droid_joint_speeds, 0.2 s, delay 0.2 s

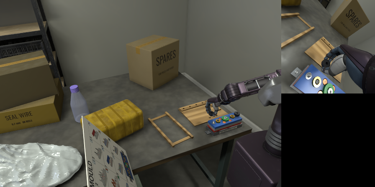R joints 119 39 -123 118 64 -54 78, 505 -84 85, 1 0 -100, 98 22 1, 20, tips 12 22 104, 21 54 105, 5 54 105, -9 36 47, -18 35 43. Torso joints 479. Base. Camera -256 405 741, 84 -14 -52, -20 -98 -7

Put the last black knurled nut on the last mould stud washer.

[0.15, 0.19, -0.07, 0.17, 0.31, 0.40, -0.78, 0.94, 0.000, 0.000, 0.000, 0.000, 0.000, 0.000, 0.000, 0.000, 0.000, 0.000, 0.000, 0.000, 0.000, 0.000, 0.000, -0.003, 0.000, 0.000, 0.00]
